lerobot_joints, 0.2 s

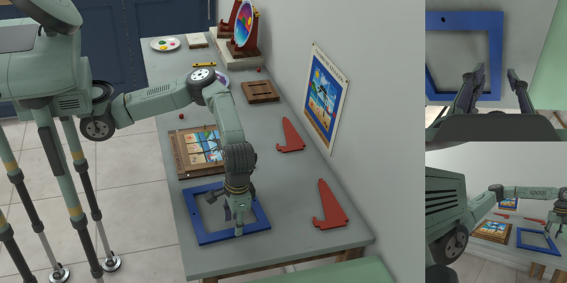R joints 3 107 88 91 73 92 83, 576 -414 52, 0 0 -100, 5 -100 0, 46. Torso joints 591. Base. Camera 360 -1109 959, 16 75 -64, 98 -22 0
{"j1.pos": 3.0, "j2.pos": 107.4, "j3.pos": 88.3, "j4.pos": 90.5, "j5.pos": 72.8, "j6.pos": 91.5, "j7.pos": 82.9, "grip.pos": 38, "t1.pos": 591.1, "forward.pos": 0.0, "left.pos": 0.0, "turn_left.pos": 0.0}

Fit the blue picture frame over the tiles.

{"j1.pos": 2.8, "j2.pos": 107.4, "j3.pos": 88.3, "j4.pos": 90.7, "j5.pos": 72.7, "j6.pos": 91.5, "j7.pos": 82.4, "grip.pos": 38, "t1.pos": 591.1, "forward.pos": 0.0, "left.pos": 0.0, "turn_left.pos": 0.0}
